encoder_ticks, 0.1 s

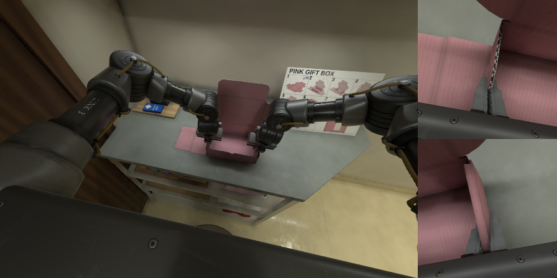R joints 88 14 -120 96 -57 -24 -9, 556 -126 34, 33 0 -94, -1 -100 -1, 9. L joints 86 9 -118 91 -60 -26 -9, 565 96 28, 36 3 -93, -1 -100 -3, 3. Torso joints 826. Base. Head 11 54. Camera 118 15 653, 57 12 -81, 20 -98 0
3052,2211,685,3142,1404,1779,1943,9,3029,2149,702,3084,1369,1758,1940,3,826,0,0,2048,2178,2666

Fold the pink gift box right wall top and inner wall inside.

3041,2213,679,3132,1413,1773,1936,24,3028,2132,697,3073,1349,1756,1953,0,826,0,0,2049,2177,2666
